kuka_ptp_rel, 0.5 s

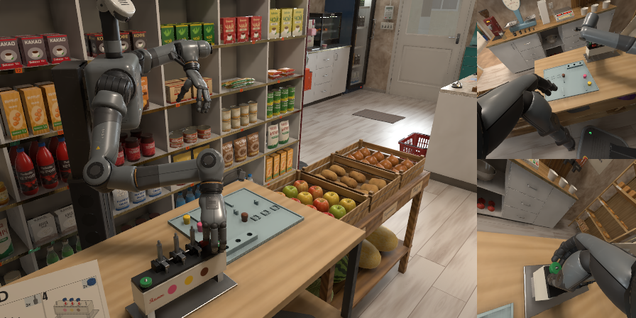R joints -14 42 19 102 7 -95 81, 354 -654 994, 0 0 -100, -10 -99 0, 24, tips 16 27 123, 25 68 124, 6 67 124, -13 40 62. L joints 79 64 -59 127 -81 64 -136, 320 -34 1219, -37 -12 -92, -69 69 19, 96, tips 17 13 122, 29 -106 123, 6 -107 125, -18 -107 121. Torso joints 782. Base. Camera 262 -1512 1616, 16 90 -40, 99 -17 0

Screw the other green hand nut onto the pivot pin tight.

R: PTP_REL {A1 -14.71, A2 4.08, A3 6.99, A4 5.46, A5 20.21, A6 26.95, A7 -34.88}
R: GRIP(16.6)
R: SET_thumb({thumb_x 1.5, thumb_y 8.4, thumb_z -1.9})
R: SET_index({index_x 0.1, index_y -2.1, index_z -0.3})
R: SET_middle({middle_x 0.0, middle_y -2.7, middle_z -0.5})
R: SET_ring({ring_x 0.1, ring_y 0.0, ring_z 2.9})
L: PTP_REL {A1 -0.19, A2 0.13, A3 -0.03, A4 0.01, A5 -0.02, A6 -0.11, A7 -0.20}
